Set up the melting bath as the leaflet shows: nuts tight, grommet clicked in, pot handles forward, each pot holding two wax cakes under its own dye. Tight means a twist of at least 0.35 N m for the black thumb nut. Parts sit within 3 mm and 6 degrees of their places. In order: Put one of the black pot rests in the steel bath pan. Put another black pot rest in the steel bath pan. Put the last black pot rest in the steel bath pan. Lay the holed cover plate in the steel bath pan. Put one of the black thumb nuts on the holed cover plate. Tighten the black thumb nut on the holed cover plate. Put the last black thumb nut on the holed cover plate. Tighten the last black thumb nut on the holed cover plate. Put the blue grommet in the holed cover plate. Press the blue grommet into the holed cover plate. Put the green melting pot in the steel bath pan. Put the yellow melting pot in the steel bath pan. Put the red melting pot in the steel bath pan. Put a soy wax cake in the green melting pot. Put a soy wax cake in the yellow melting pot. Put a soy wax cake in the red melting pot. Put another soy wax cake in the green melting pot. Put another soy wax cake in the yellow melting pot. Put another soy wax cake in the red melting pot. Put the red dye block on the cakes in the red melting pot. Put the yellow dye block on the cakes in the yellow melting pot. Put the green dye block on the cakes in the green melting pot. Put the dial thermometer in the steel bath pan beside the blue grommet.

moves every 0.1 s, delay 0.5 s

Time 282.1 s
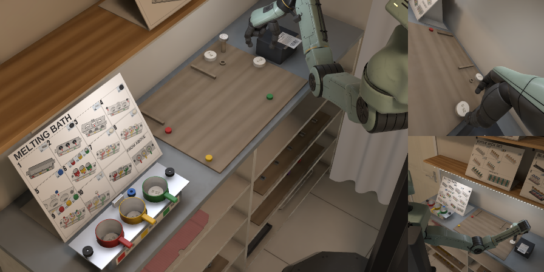C547 R549833677500600500401500514035t520518649i520593649m508552590r487548580e593809600

R500524499
R500532500
R500533500
R500527500
R500518500
R500508499
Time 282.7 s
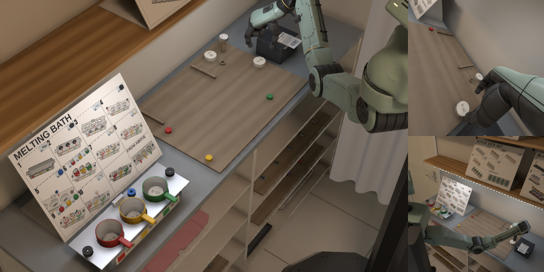C547 R549834677500600500401500514035t520518649i520593649m508552590r487548580e593810599

hold
R500500500
hold
Rt500502500i500499501
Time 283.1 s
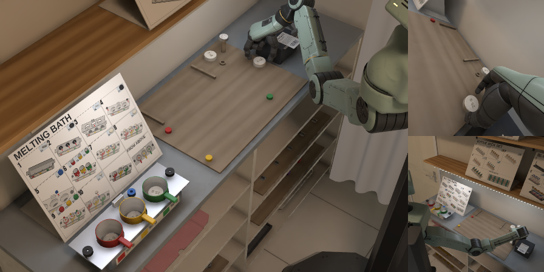C547 R549848677500600499401500514035t520518649i520593649m508552590r487548580e594814597

Rt500505500i500496501
Rt500508500i500492501
Rt499511500i500489500
Rt500511500i501489500
Rt500503500i500497500
Rt501502499i501494499m500500499r500500499
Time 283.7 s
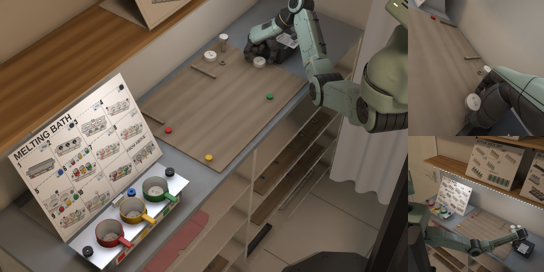C547 R549850677500600500401500514035t520519649i520593650m508552590r487548580e594815596

R500500500t501503498i501493498m500500496r500500496
R500498500t501508498i501490498
R500486500m500500496r500500496
R498472499t500508499m500500496r500500497
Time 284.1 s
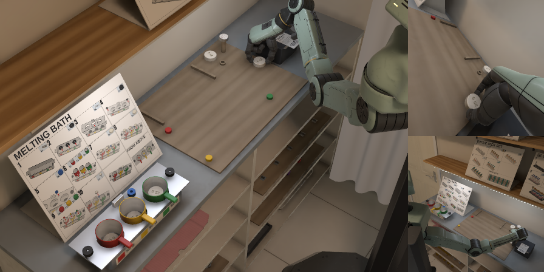C547 R549850677500600500401500514023t519527649i520586651m508552590r487548580e594815596

R493461497m500500496r500500497
R485458494500501500500
R474463489500502500500m500500497r500501498
R464472485500503499500
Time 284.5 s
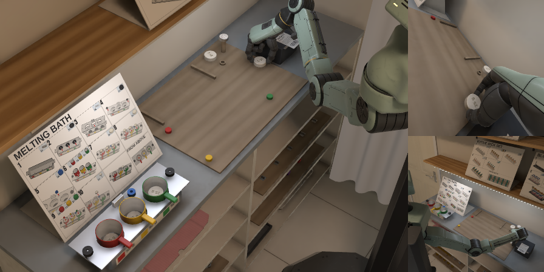C547 R549849677500600500401500514024t520525649i520584650m508552586r487548576e594815596

R456484481500504499500
R452493478499504500500
R453498473499504501500
R456500469500505501500
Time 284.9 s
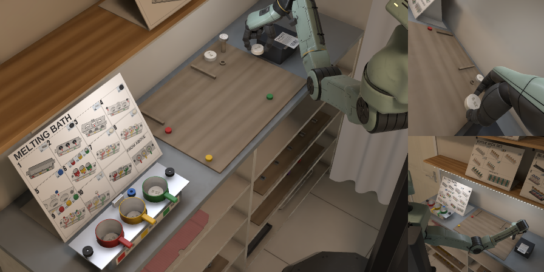C547 R544832675500600500401499515024t519525649i520583650m508552582r487548573e591811598

R461500463500505500500
R465500457500505500500t501508499r500501499
R471500453500505500500
R476500451500505500500
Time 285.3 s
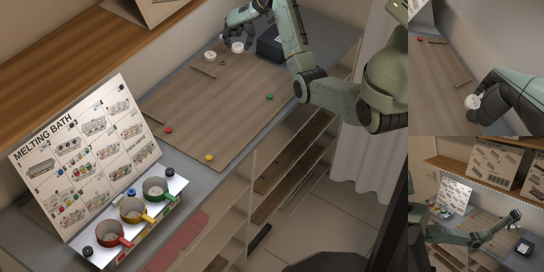C547 R525826667500600500402500521024t519525649i520583650m508553580r487549572e581811596

R479500449500505500500
R480500449499505500500
R480500449499505500500
R480500449500505500500
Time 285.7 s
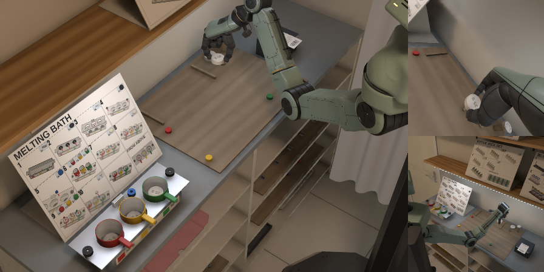C547 R508826650500600500404500529024t519525649i520583650m508553580r487550572e571818586

R480500448499504500500
R480500448499503500500
R480500449499503500500
R481500449
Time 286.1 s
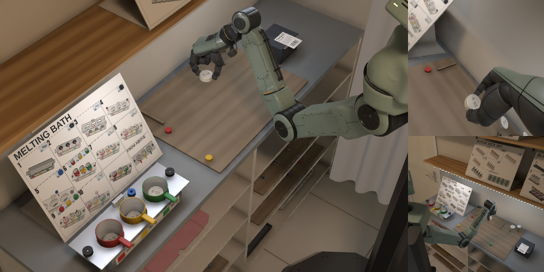C547 R498826628500600500407500536024t519525649i520583650m508553580r487550571e565828573

R481500449500499499500
R480499449500498499500
R480500448499497500500
R480500448499496500500
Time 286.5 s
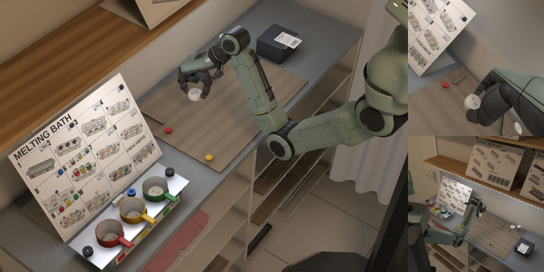C547 R489826605499600500409499542024t519525649i520583650m508553580r487550571e560834560

R481500449500495500500
R481499449500494500500
R480500448499494500500
R480500448499494500500
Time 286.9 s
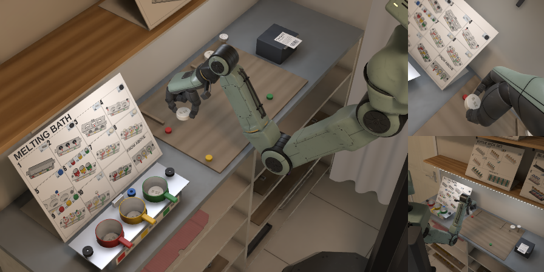C547 R479826583500600500409500542024t519525649i520583650m508553580r487550571e555836548

R480500449500494500500
R481500449500495501500
R481500449499495501500
R481499449499494500500
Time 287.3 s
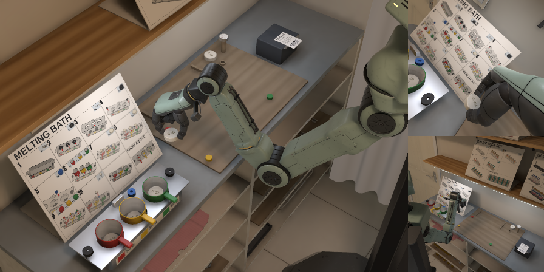C547 R470826560500600500406500535024t519525649i520583650m508553580r487550571e550837537

R480500449500494500500
R481501450500495501500
R482502450500495501500
R482503453500495501500
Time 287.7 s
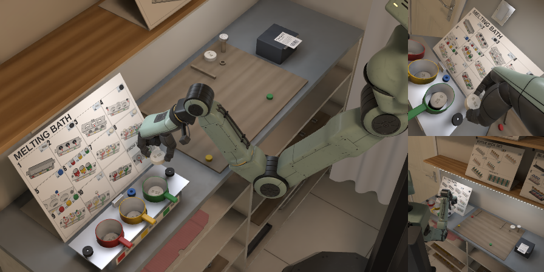C547 R461827538500600500404500527024t519525649i520583650m508553580r487550571e545836526

R486505463499496500500
R491507475499497500500
R495505487
hold
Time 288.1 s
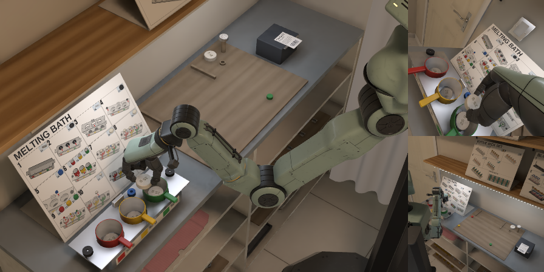C547 R452827515500600500402500519024t519525649i520583650m508553580r487550571e541833515

hold
hold
hold
hold
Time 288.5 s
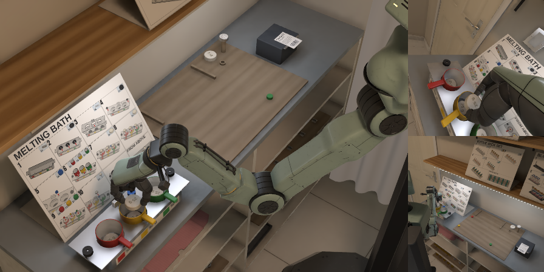C547 R446829501501600500401501513024t520525649i520583650m508553580r487550571e538831508

hold
R499503500
R498507500
R498506500
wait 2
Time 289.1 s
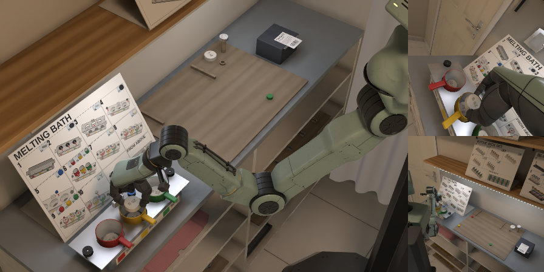C547 R446829501500600500401500513024t520525649i520583650m508553580r487550571e539831507

hold
Rt501504500i500496500
Rt500501500i500499500
Rt500499500i500501500
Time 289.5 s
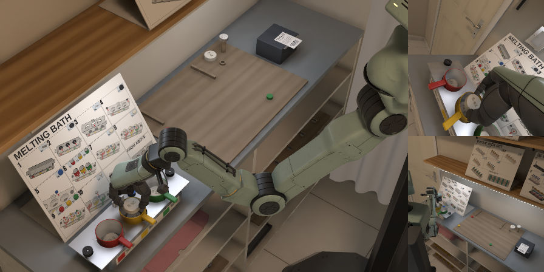C547 R445832501500600500401500513024t520525649i520583650m508553580r487550571e539832507

hold
Rt500499500i500501500
Rt500499500i500501500
Rt500495500i500505500m500500501
Rt500492500i500509500m500500505r500499504
Rt500491500i500510500m500500507r500499506
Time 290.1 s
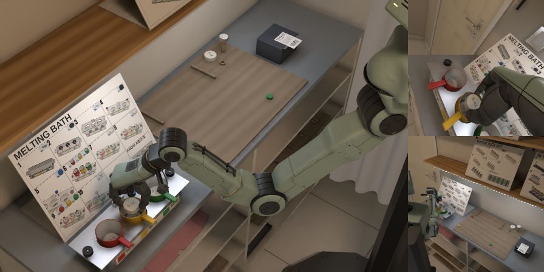C547 R445831501500600500401500513025t520524649i520585651m508552580r487550571e539832507

Rt500495499i500507499m500500507r500499506
Rm500500505r500499505
Rt500501500
hold
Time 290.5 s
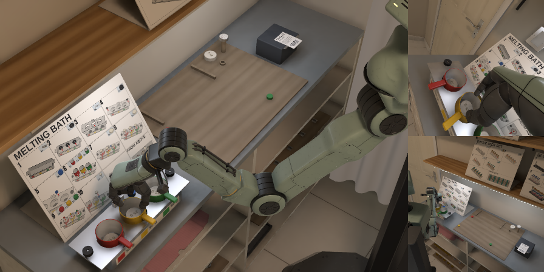C547 R445831501500600500401500513028t519523649i520587651m508553580r487550571e539832507

hold
hold
hold
R508496500500500501500t500496500i500503500
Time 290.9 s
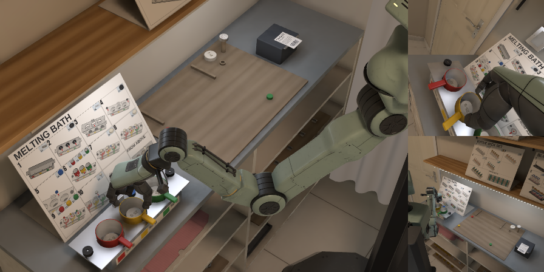C547 R445831501500600500401500513040t519515648i520596650m508552588r487549578e539832507

R516493499t500493500i500507500
R522495498500500502500t500490500i500510500
R526499497501500502500t500489500i500511500
R528501497501500502500t500488500i500511500
R527502497t500488500i500511500
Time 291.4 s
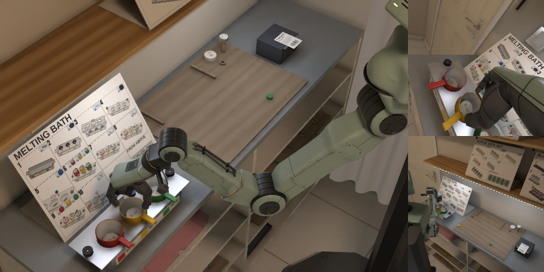C547 R446831501500600500401500513040t519516649i520597650m508552589r487548579e539832507

R520507498500500501500t500488500i500511500
R512511499t500489499i500510499
R505508499t500492499i500507499
hold
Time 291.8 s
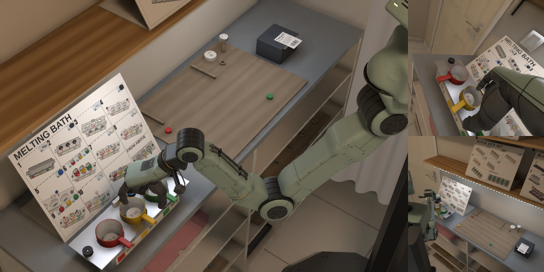C547 R456829499496600501401496513057t519505649i520609650m508552589r487548579e545836507

hold
hold
hold
hold
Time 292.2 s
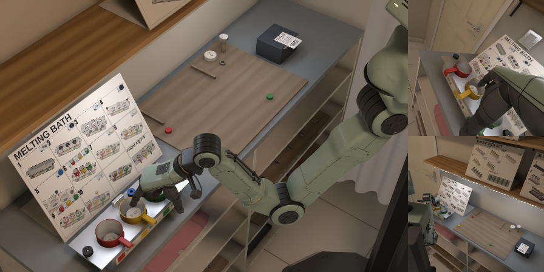C547 R463833499494600501401494514079t519489648i519623649m508552589r487548579e553842506

hold
R501510501
R501519501
R501519500
R501514500
R501511500
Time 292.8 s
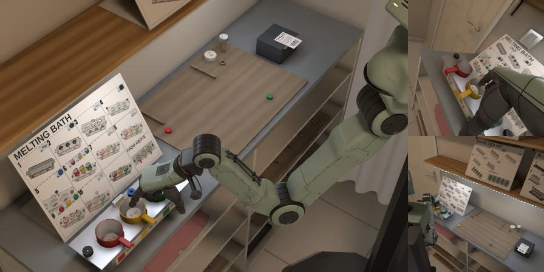C547 R463833498495600501401495513083t519487647i519625648m508552589r487548579e553842506

R500508500
R498504500
R497501499
R498493499
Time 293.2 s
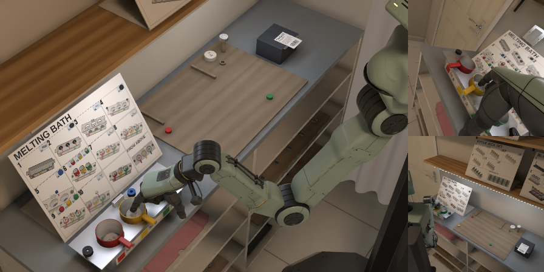C547 R464839499495600501401495513083t519487647i519625648m508552589r487548579e557844507

R498483500
R495473501
R489469501500500499500
R475479503500500497500
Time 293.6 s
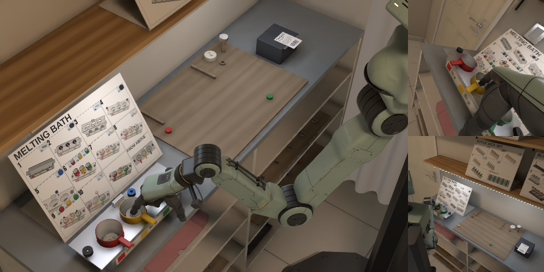C547 R463842499494600501401494513083t519487647i519625648m508552589r487548579e559846507

R463493504500500496500
R463500504499500497500
R472500503499500498500
R486499502
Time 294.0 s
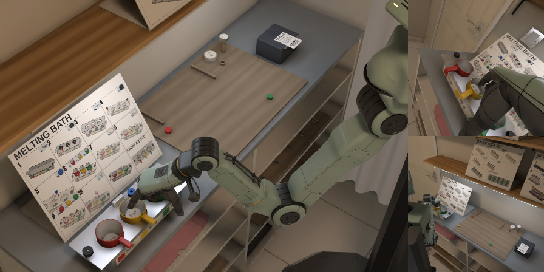C547 R462833499494600501401494514083t519487647i519625648m508552589r487548579e554843506

hold
R500500500
hold
hold
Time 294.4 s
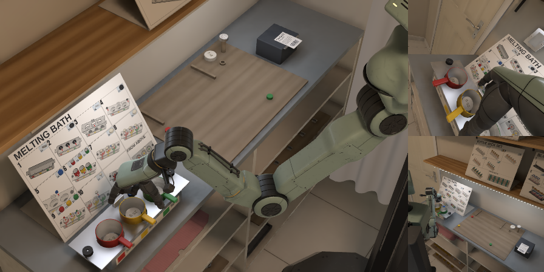C547 R448830500500600500401500513083t519487647i519625648m508552589r487548579e541833507

hold
hold
hold
hold
hold
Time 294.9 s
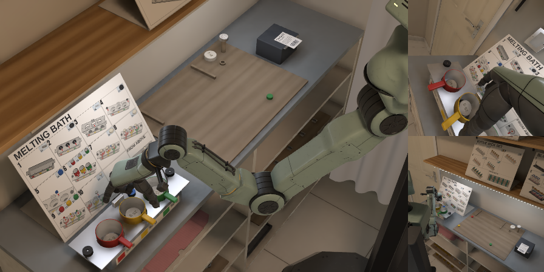C547 R445830501500600500401500513083t519487647i519625648m508552589r487548579e538831507

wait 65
R503496512500501500500t500507502i500493502
R507493525t500511502i500489502
R511493537500502500500t500513501i500487501
R513495544500502500500t500512500i500488500
R514498548500503500500t500510500i500490500
R514499549500503500500t500509500i500490500
R515500549500503499500t500510500i500489500
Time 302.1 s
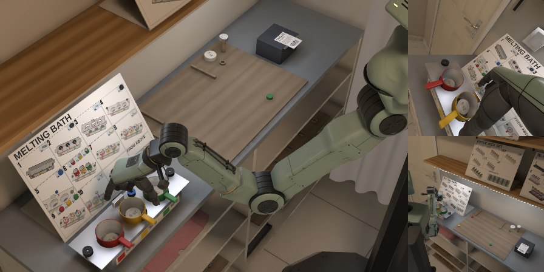C547 R446829504500600500401500514078t519490648i519622649m508552589r487548579e538831508

R515500550500503499500t500511500i500489500
R515500551t500509500i500495500
R515500551501503500500t500503500i500496500
R515500550501503500500t500502500
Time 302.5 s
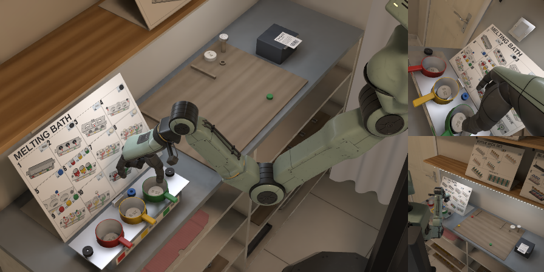C547 R453827523499600500402499518055t519505649i520606650m508552589r487548579e541833517

R514500550500503499500i500497500
R514500551500503499500t500504500i500494500m500500497r500500497
R515500551500503500500t500502500i500501500m500500501r500500501
R515500550500503500500t500501500i500502500r500500501
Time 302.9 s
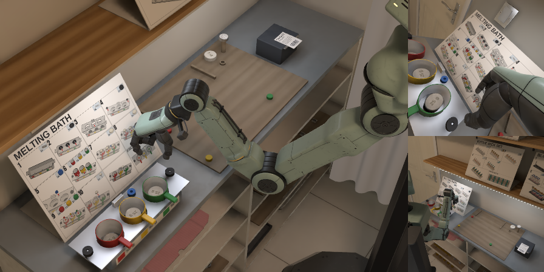C547 R460827546500600500402500521038t519517649i520595650m508552589r487548579e544835529

R515499550501503500500
R515499550501503500500
R515500550500503500500
R515500551500503500500
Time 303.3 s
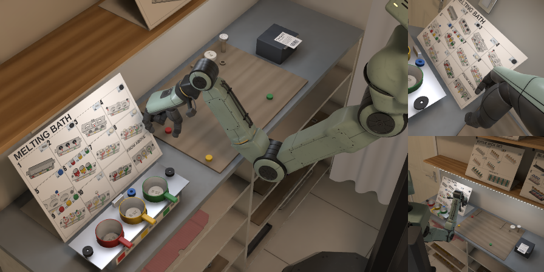C547 R467827568500600500403500526034t519519649i520591650m508552588r487549578e547834540

R515500551501503500500
R515499550501503500500
R515500550
R515500551500503500500
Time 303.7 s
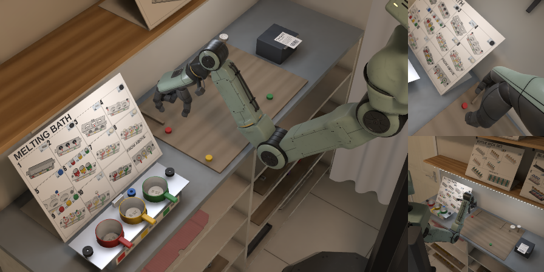C547 R474827590500600500405500530035t519519649i520594650m508552590r487548580e551833551

R515500551501503500500
R514499550501503501500
R515500550501503501500
R515500550501503500500
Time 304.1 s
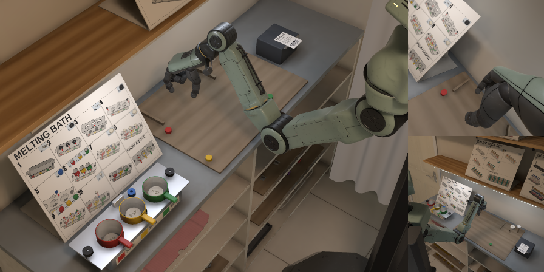C547 R481827612500600500406500534035t519519649i520594650m508552590r487548580e555829562

R515499550501503500500
R514499550501503500500
R514500550501503500500
R514501549501503501500
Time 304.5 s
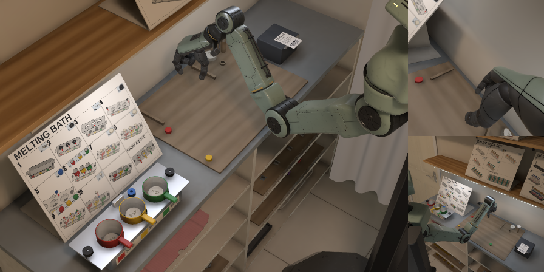C547 R488827635500600499407500538035t519519649i520594650m508552590r487548580e559823574

R515502548501503501500
R514504546501503500500
R512505543
R509509533502502501500
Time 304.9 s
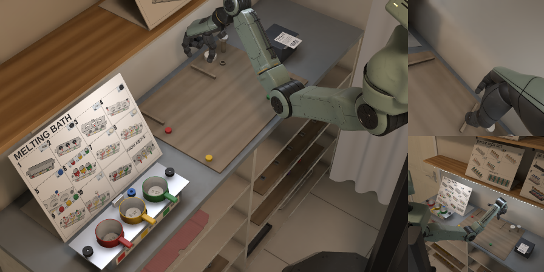C547 R495827657501600499409501541035t519519649i520594650m508552590r487548580e563814585

R506512523502502501500
R502510511
hold
R500501500
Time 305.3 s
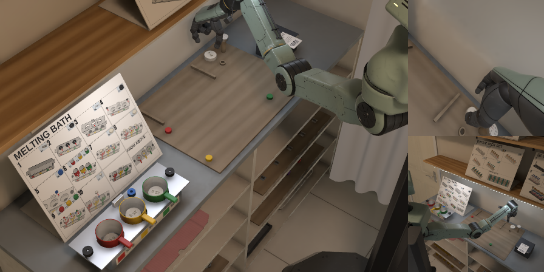C547 R502829678501600498411501545035t519519649i520594650m508552590r487548580e566801595

hold
hold
R499500499
hold
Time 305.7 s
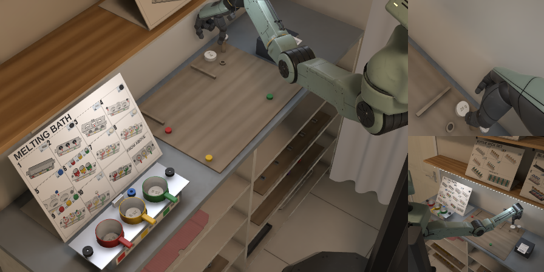C547 R504832686500600499411500546035t519519649i520594650m508552590r487548580e568793600

hold
hold
R500511500
R499523500
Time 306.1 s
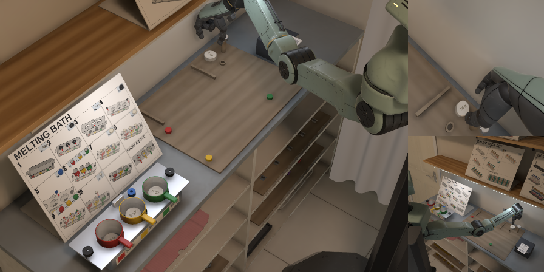C547 R505833687500600500411500547035t519519649i520594650m508552590r487548580e568794600

R499532499
R499533499
R500527499
R500517500
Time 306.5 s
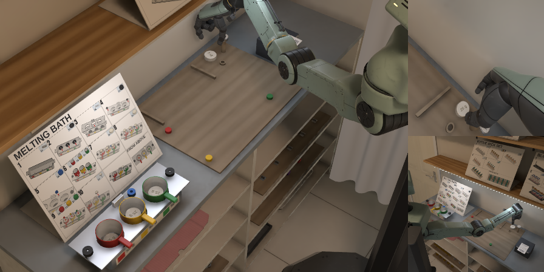C547 R504833686500600500411500547035t519519649i520594650m508552590r487548580e568794600

R500508500
hold
R500500500
hold
